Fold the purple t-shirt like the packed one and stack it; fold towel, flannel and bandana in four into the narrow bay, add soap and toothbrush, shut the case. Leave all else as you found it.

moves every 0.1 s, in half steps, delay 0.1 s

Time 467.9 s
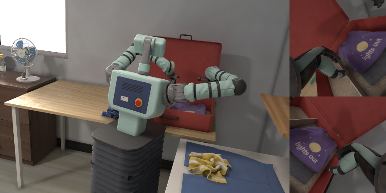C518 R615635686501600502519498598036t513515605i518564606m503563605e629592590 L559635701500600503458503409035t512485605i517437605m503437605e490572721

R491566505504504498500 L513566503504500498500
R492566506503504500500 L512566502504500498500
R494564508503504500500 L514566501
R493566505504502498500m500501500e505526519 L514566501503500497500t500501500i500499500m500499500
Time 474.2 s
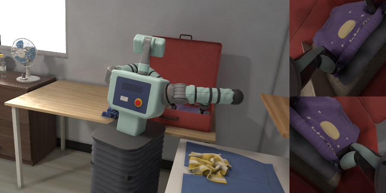C518 R610680678495598479525522594003t517534603i517550604m504549604e632608599 L563680691494597478459478412003t514465602i513449604m503450604e502605724

L497502495
hold
Ri500482493
hold
R496504492t499524488 L497498495
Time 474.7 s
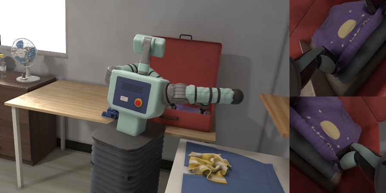C518 R610680677494597476525525594003t518534603i519549604m504549604e632608599 L563680690494597476459476412003t514465602i513449604m503450604e502605725

R490498490503500500500t497526487m500493496 L496494492503500500500
R489494488506500499500t497527486m500493496 L495490488506500499500
R492490485506500499500m500493497 L496486486507498498500
R493490489506500499500 L496488489507500498500
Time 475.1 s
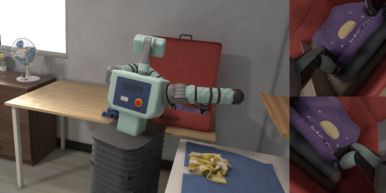C518 R610679676495597478525523594003t520532604i524547604m504547604e632607597 L562679689494597478459478412003t514465602i513449604m503450604e503604724

L495492496503500500500
R496496499t497528486 L497496500
hold
hold
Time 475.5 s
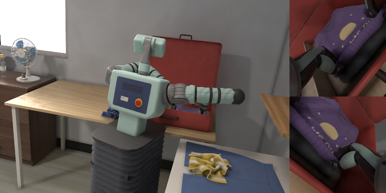C518 R609678674495598481525520595003t520532604i524547604m504547604e632606595 L562677688495598481459480411003t514465602i513449604m503450604e504602722

Rm500493496
hold
R499500502 L499500502
Rm500493497 L499500502
hold
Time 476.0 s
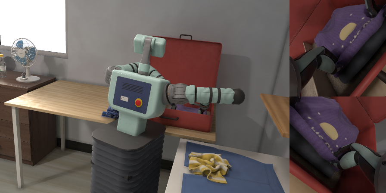C518 R609678675495598480525520595003t520532604i524547604m504547604e632606595 L562678688495598481459480411003t514465602i513449604m503450604e504602722

R498498499
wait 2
R497498497t497526488i492486494 L497498497
R497496497t495516494i493491497m500497499 L495496496t502480490i503517493m501507497
R497494497t494501499i496499499m500503500 L497496495t501486494i503514495m501505498
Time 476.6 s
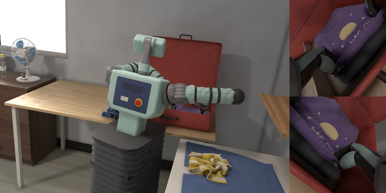C518 R609678674495598480525520595002t518533604i519548605m503546604e632606595 L562678688495598481459480411003t514465602i513449604m503450604e504602722

R497494495t496495500i500502500m500504501 L497496495t500499500i503505499m501500501
Rt496491500i500507500m500508501 Lt499509502i503498501m500496501
R495494496501500498500t496494501i500504501m500505501 L497496495501502498500t498510502i502497501
R495494496t498491500i500509500m500507500 Lt498513501i503493500m500493500
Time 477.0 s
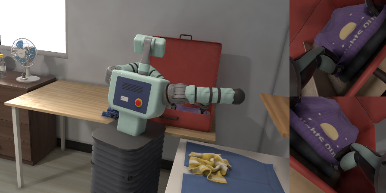C518 R609678674495598481525520595014t513526604i518552605m503553605e632606595 L562677687495598481459480411010t514470604i516448605m503448605e504601722

R495494496t500497500i500504500m500502500 L495496496t499507500i502497500m500498500
R497494497t501495500i500506500m500505500 L495496496t500507500i501494500m500494500
R497494497m500504500 L497494495t500503500
R497488495 L497488495e500502500
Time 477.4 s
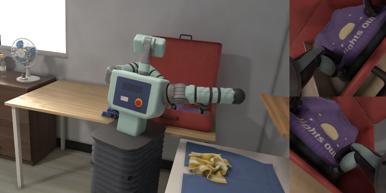C518 R609677673495598481525520595025t513520605i518559605m503558605e632605594 L562677686495598481458481411026t512480605i518442605m503442605e505601722

R496482492501498498500i500501500 L495482493501500498500e500498500
R495480493 L495480493
R495478493502500501500 L497480495
R495478493 L497480495502500501500
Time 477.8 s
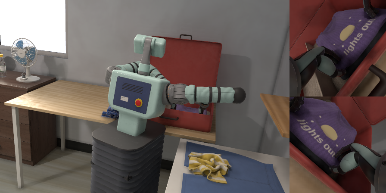C518 R608674672496598482525519595029t513518605i518560605m503560605e631603592 L561674685496598482458482411029t512481605i518440606m503440605e505600722

R495480493501500498500 L496480492
R497480495 L496478492
R497474495 L497474495501500498500
R499452502504500498500 L499454502505500497500
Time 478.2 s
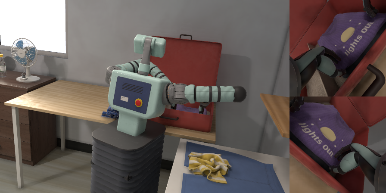C518 R608670671496598483525518595029t513518605i518560605m503560605e631601590 L561670684495598483458482411029t512481605i518440606m503440605e505596721

R501430508508500499500 L500430510507500498500
R498422512508500499500 L498422512508500499500
R498420512508500496500 L500420510510500498500
R501420511508500496500e495488496 L501420511510500498500e484452492
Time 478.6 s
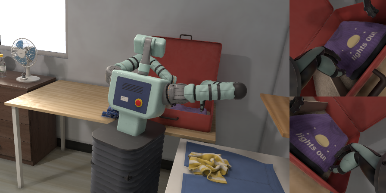C518 R608655673497599488525512596029t513518605i518560605m503560605e629596587 L562655686497599488458488410029t512481605i518440606m503440605e503585719

R503420513508500499500e492474494 L503420513508500499500e482458493
R500422513508500499500e490468497 L503422513508500499500e484456492
R500420513510500498500 L500422513510500498500e482456488
R501418514510500498500 L500420513508500496500e480456486
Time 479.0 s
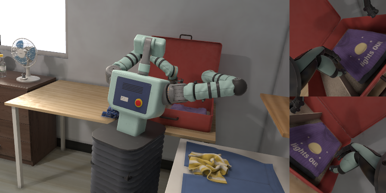C518 R609638676499600495525505597029t513518605i518560605m503560605e628590585 L563638689498600495458495409029t512481605i518440606m503440605e499574717

R501426511508500496500 L500424510508500496500e482464488
R498454506 L499454504
L499484502
hold
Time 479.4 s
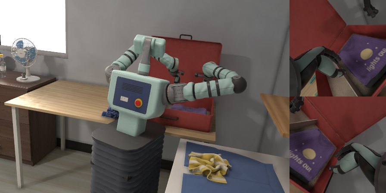C518 R609626678500600500525500597029t513518605i518560605m503560605e627587585 L563626691500600500458500409029t512481605i518440606m503440605e495566715

hold
R481500507500504500500t500499500i500501500m500501500 L471500523500502500500t500501500i499499500m500499500
R463502516500508500500t500498500i500502500m500502500 L445502548502506501500t500502500i499498500
R452504523500508500500 L434504557500508500500m500499500
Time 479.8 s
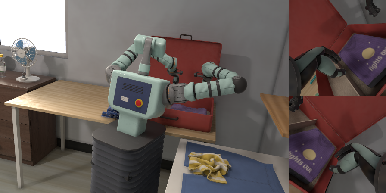C518 R608627679500600500527500596030t513518605i518561605m503561605e627587587 L559626694500600500457500410030t512482605i518439606m503439605e492566717

R452504523500508500500t500498500i500502500m500502500 L434506557500510500500t500502500i500498500m500498500
R458504520501510498500 L436506556500510500500e422536547
R459504518503510500500t500498500i500502500 L438504553502508501500t500502500i500499500m500498500e419536542
R456504518502508501500i500501500m500501500 L438504553502508501500i500499500
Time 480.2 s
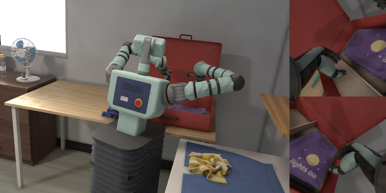C518 R598628684501600500534500594034t513516605i518563605m503563605e629587597 L545628707501600500450500413034t512484605i517437606m503437605e475571728

R456504518500508500500t500498500i500501500m500502500 L437504554502508501500t500502500i500498500m500498500
R457504521500508500500i500501500 L436504556500508500500m500499500
R457504521500508500500t500498500i500502500m500502500 L437506554499508502500t501502500i500498500m500498500
R458504520500510500500 L438506555500508503500
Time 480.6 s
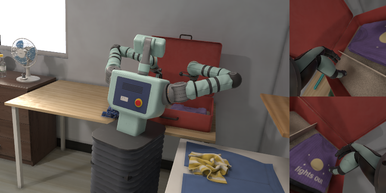C518 R589630689500600500540500592037t512514605i518564605m503565605e629587609 L532629720501600500444500417037t512485605i517436606m503436605e454579733

R460502516500508500500 L442504551502508501500
R475502508500504500500 L464500527
R492498501 L489496507
hold
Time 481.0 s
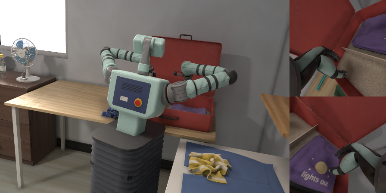C518 R582631692500600500544500590040t512513605i518565605m503566605e627585619 L522631729500600500441500420040t513487605i517435606m503434605e437584732

R503498497 L503498497
hold
hold
B500500498
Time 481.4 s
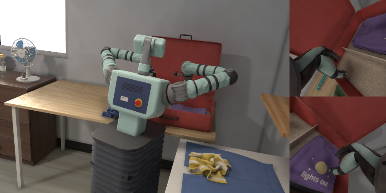C518 R582631692500600500544500590040t512513605i518565605m503566605e626585619 L522631729500600500441500419040t513487605i517435606m503434605e437584732

B499499493
B497499485
B496498476
B494497468
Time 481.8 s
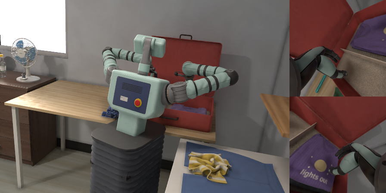C518 R585631689500600500547500588040t512513605i518565605m503566605e626585615 L526631727500600500438500421040t513487605i517435606m503434605e440584733

B493497461
B492496454
B490496447
B489496441
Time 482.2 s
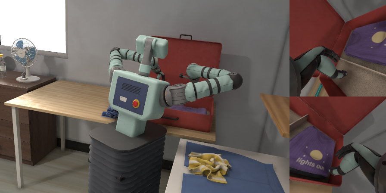C518 R593631673500600500558500581040t512513605i518565605m503566605e625585597 L540631718500600500429500430040t513487605i517435606m503434605e454584735

B489495436
B488494431
B486494427
B486494424
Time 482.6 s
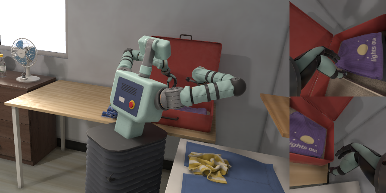C518 R602631646500600500573500568040t512513605i518565605m503566605e619585566 L559631701500600500416500446040t513487605i517435606m503434605e477584736

B486494421
B485494420
B485494419
B485494419
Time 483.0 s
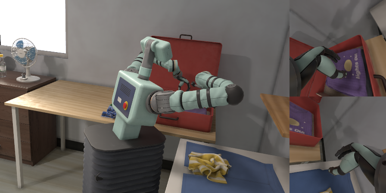C518 R605631612500600500588500548040t512513605i518565605m503566605e602585531 L577631676500600501405500468040t513487605i517435606m503434605e506584729

B485494419
B486494421
B487494424
B487494428
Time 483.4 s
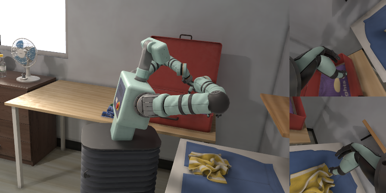C518 R600631578500600500597500525040t512513605i518565605m503566605e577585500 L588631647500600501400500492040t513487605i517435606m503434605e533584716

B487495431
B488495436
B489495441
B491496447
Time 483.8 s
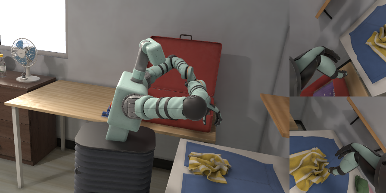C518 R589631551500600500600500505040t512513605i518565605m503566605e550585479 L592631621500600501401500513040t513487605i517435606m503434605e552584700

B492497454
B493497462
B494497468
B496498476
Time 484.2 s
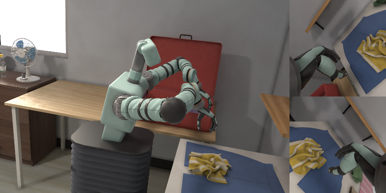C518 R580631535500600500600500491040t512513605i518565605m503566605e529585468 L592631604500600501403500526040t513487605i517435606m503434605e564584687

B497499485
B499499493
hold
hold
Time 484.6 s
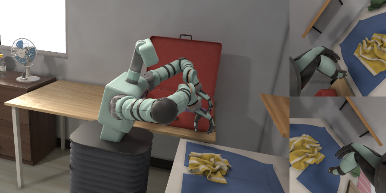C518 R576631530500600500599500487040t512513605i518565605m503566605e521585465 L591631599500600501405500530040t513487605i517435606m503434605e567584681

hold
hold
hold
hold
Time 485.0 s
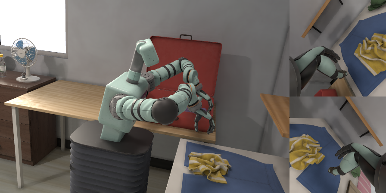C518 R576631531500600500599500487040t512513605i518565605m503566605e521585465 L591631599500600500405500530040t513487605i517435606m503434605e567584681

hold
R511512499500486500500t500501500i500499500m500499500 L513512490500514500500i500501500m500501500
R524526499500474500500 L525526479500528500500t500499500m501500500
R531532497500470500500 L530532476500532500500m500502500
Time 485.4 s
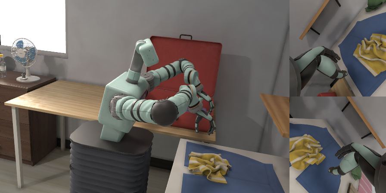C518 R578633531500600500600500494039t512514605i518565605m503565605e522587465 L593633598500600501407500537039t513487605i517435606m503435605e568586681

R530532499500468500500 L532532477498532499500t500498500i500502500m500502500
R527530499501468498500t501505499i500497499m500498499 L530532476498532499500t500495500i500503500
R525530498501468498500t500502500i500498500m500498500 L529530477498532499500t500498500i500502500m500502500
R527530499501468498500t500505500i500497500 L529530477498534499500t500496500i500503500
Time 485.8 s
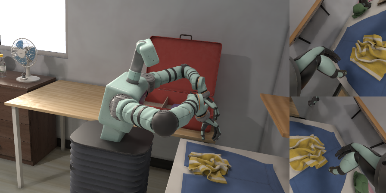C518 R585641530499600500598501519035t513516604i518563605m503564605e522596463 L601641592500600501419500558034t513484605i517437606m503436605e571594680

R530530499501470498500t500500501i500499500m500499500 L530530476498534499500t499500500i500501500m500499500
R530530499500470500500t500504500i500497500m500499500 L530530476500532500500m500501500
R528530497498468499500t500500499i499500500 L530532476500532500500
R527530499500468497500t500499499i500500501m500499500 L530532476498532499500m500502500
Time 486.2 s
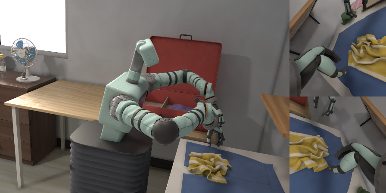C518 R592648530499600500591501542030t513519605i518561605m503562605e524603462 L608648587500600501436499577032t513483605i517439606m503437605e574602677

R527532499501470498500t500499500i500499500m500498500 L529530477498532499500t500499500i500501500m500502500
R527532499500468500500i500499500 L529530477498532499500
R527530499500468500500t500501500m500498500 L529530477498532499500t500498500
R530530499501470498500t500504500i500497500 L530530476498532499500t500495499i500504499m500501500
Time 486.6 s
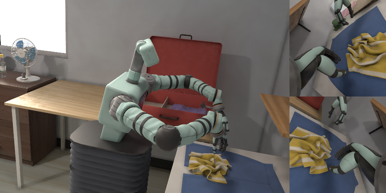C518 R599656529499600500578501562030t513518604i518560605m503561605e527610464 L615656581500600500457500590030t512482605i517440606m503439605e578610672

R527530499501470498500t500501500i500499500 L528532476501530498500t500499500i500501500m500499500
R520532501498474499500t500503500i500497500m500499500 L521534481501526498500m500501500
R512536502498480499500t500499500i500501500 L513534485498520499500t500501500m500500501
R510534503498484499500i500501500 L510534488498516499500m500501500
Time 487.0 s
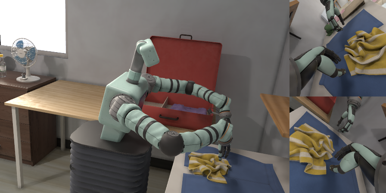C518 R604664529499600500563500577026t513521604i518558605m503559605e531617468 L621664577499600500478500597028t512481604i517441605m503440605e580617663

R510534503500484500500t500499500i500501500 L509536489501516498500m500501500
R510536503500484500500 L510536488501516498500
R510536503498484499500i500499500 L510536488498516499500i500501500
R510536503500482497500 L510536488498518499500
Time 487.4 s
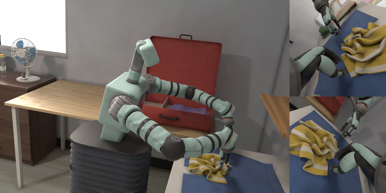C518 R607672530499600500553500585027t513520604i518559605m503559605e534624471 L624672574500600500490500599027t512481604i517441606m503441605e581624657

R510532503501484498500 L510532488501516498500
R504520501500492500500 L504518493501508498500
R499504502
hold
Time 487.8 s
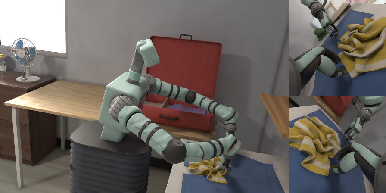C518 R609679530500600500545500589027t513520604i518558605m503559605e536629475 L626678571500600500499500600027t512481604i517442606m503441605e581629651

hold
hold
hold
R498496499 L500498500
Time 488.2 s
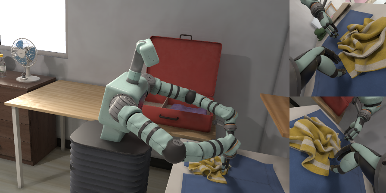C518 R609678530500600500545500589027t513520604i518558605m503559605e536629475 L626678572500600500499500600027t512481604i517442606m503441605e581629651

R498496499
hold
L497496500
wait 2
R500512500 L497512500
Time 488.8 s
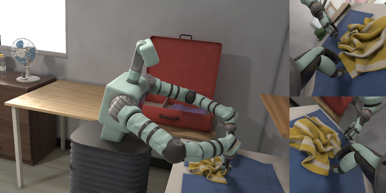C518 R609678530500600500545500589027t513520604i518558605m503559605e536629475 L626678571500600500499500600027t512481604i517442606m503441605e581629650

R498526499 L496526502
R498532499 L497532503
R498532499 L497532503
R498532499 L496532502500502500500
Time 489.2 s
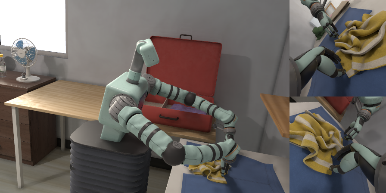C518 R610685529500600500545500589027t513520604i518558605m503559605e536632476 L626685572500600500499500600027t512481604i517442606m503441605e581632650

R497530500498498499500 L496528502
R497516500 L496514502
L496502502
hold
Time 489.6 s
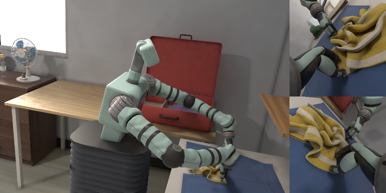C518 R610690529500600500544500590027t513520604i518558605m503559605e536635478 L626690572500600500500500600027t512481604i517442606m503441605e580635648

hold
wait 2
R497498500
R497500500 L497498500
hold
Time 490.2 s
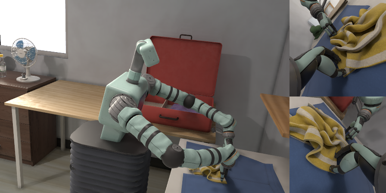C518 R609690529500600500544500590027t513520604i518558605m503559605e535635478 L625690572500600500500500600027t512481604i517442606m503441605e579635649

R499498502 L499498502
R499498502 L499498502
R497500500 L497500500
R497502500
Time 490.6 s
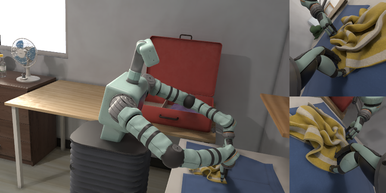C518 R610691529500600500544500590027t513520604i518558605m503559605e536636478 L626691572500600500500500600027t512481604i517442606m503441605e579636648

hold
R499500502
R497502503 L497498500
hold
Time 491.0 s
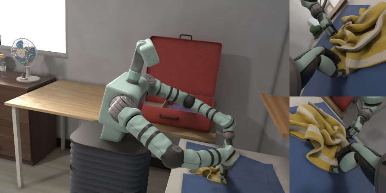C518 R610692529500600500544500590026t513520604i518558605m503559605e535636478 L625691572500600500500500600027t512481604i517442606m503441605e579636648

R497498500i500501500 L499498502
L497498503
hold
hold
hold
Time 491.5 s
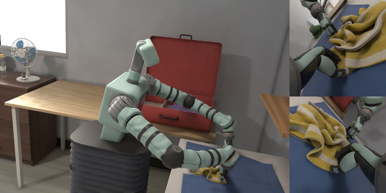C518 R610692529500600500544500590026t513520604i518558605m503559605e535636478 L625691572500600500500500600027t512481604i517442606m503441605e579636648

Rt500503500i500498500m500499500 Lt500497500i500503500m500501500
R497500500t501512497i500492498m500496499 L497498500t501489498i500508498m500504499
Rt502520494i500487496m500493498 L497500500t502481495i500513496m500507498
Rt502519494i500487496m500493498 Lt502482495i500512496m500507498
R499500502t501509497i500494498m500496499 Lt501492498i500505499m500504499
Rt500500501i500499501 L497498500t500500501i500501500m500501500
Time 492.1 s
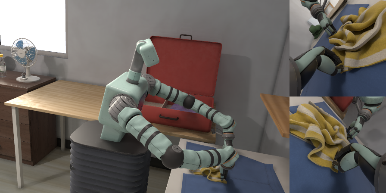C518 R609692529500600500544500590003t514535600i518548602m503553603e535637478 L625692572500600500500500600005t514467601i517452603m504447604e579636648

Rt499494503i500502502m500500501 L497500500t499503501i500500501m500500501
R497498500t499494503i500503502 L499502502t499503501
R497500500t499494502 Lt499504501i500499501
Rt499496502m500500501 Lt500504501
